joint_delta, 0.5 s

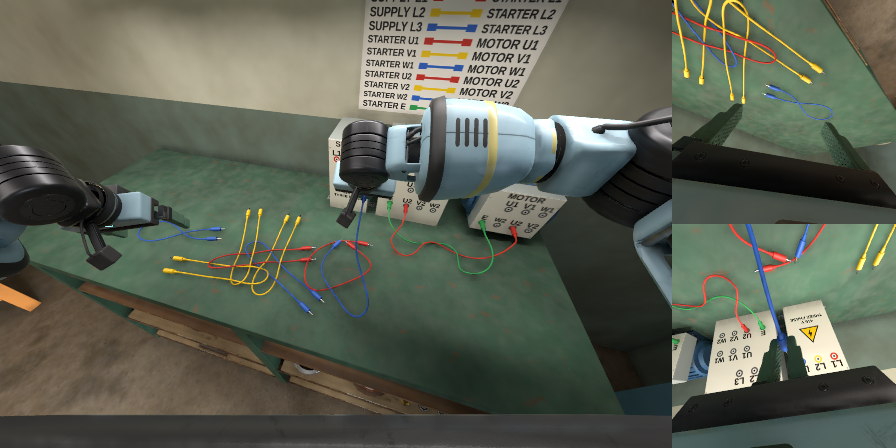R joints 124 19 -99 99 61 -85 96, 590 -67 1025, 60 -12 -79, 22 98 1, 10. L joints 78 71 -46 123 61 -88 57, 498 380 1008, 49 10 -86, -21 98 0, 110. Torso joints 435. Base. Head 0 46. Camera 179 0 1347, 70 0 -72, 0 -100 0

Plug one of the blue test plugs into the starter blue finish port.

R597582569577520596302490 L497500498499498502500500 T501 B500500500
